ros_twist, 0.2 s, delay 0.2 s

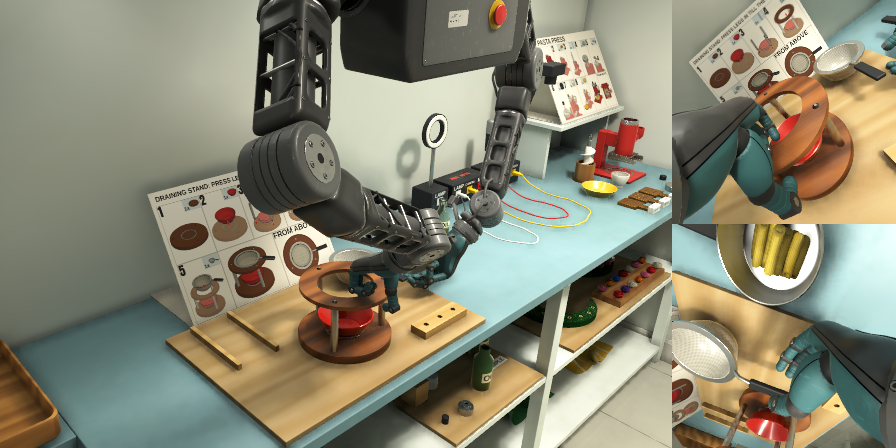R 93 -110 863, 31 95 -9, -3 -8 -100, 32, tips 15 23 124, 24 70 125, 6 70 125, -10 40 66. L -2 116 905, 7 1 -100, -100 -3 -7, 34, tips 15 -13 109, 15 -80 110, 6 -44 74, -10 -41 65. Base. Camera -708 892 1538, 66 -63 -41, -69 -73 2

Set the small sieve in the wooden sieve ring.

right_twist: {linear: {x: 0.024, y: 0.046, z: -0.010}, angular: {x: 0.00, y: 0.00, z: -0.04}}
right_gripper: {position: 0.032}
right_thumb: {thumb_x: 0.000, thumb_y: 0.000, thumb_z: 0.000}
right_index: {index_x: 0.000, index_y: 0.000, index_z: 0.000}
right_middle: {middle_x: 0.000, middle_y: 0.000, middle_z: 0.000}
right_ring: {ring_x: 0.000, ring_y: 0.000, ring_z: 0.000}
left_twist: {linear: {x: 0.000, y: 0.000, z: 0.075}, angular: {x: 0.00, y: 0.00, z: 0.00}}
left_gripper: {position: 0.034}
left_thumb: {thumb_x: 0.000, thumb_y: 0.000, thumb_z: 0.000}
left_index: {index_x: 0.000, index_y: 0.000, index_z: 0.000}
left_middle: {middle_x: 0.000, middle_y: 0.000, middle_z: 0.000}
left_ring: {ring_x: 0.000, ring_y: 0.000, ring_z: 0.000}
cmd_vel: {linear: {x: 0.000, y: 0.000}, angular: {z: 0.00}}
